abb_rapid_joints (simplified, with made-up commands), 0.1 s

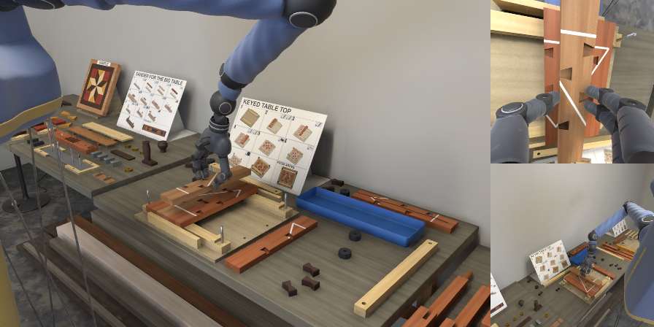R joints 68 81 -106 123 -47 -13 57, 466 -436 132, 8 24 -97, 42 87 25, 43, tips 0 -32 176, 15 33 179, -15 34 179. Torso joints 901. Base. Camera -776 -992 724, 88 31 -37, 32 -95 -2
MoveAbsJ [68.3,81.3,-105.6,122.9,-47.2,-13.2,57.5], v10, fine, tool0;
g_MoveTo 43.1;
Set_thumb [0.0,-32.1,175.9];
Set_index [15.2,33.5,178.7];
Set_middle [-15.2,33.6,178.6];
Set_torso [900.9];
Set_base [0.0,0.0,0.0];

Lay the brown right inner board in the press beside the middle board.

MoveAbsJ [65.8,85.4,-105.9,120.8,-43.9,-11.0,51.2], v400, fine, tool0;
g_MoveTo 28.2;
Set_thumb [0.0,-5.6,166.5];
Set_index [15.2,7.9,170.2];
Set_middle [-15.2,9.6,171.1];
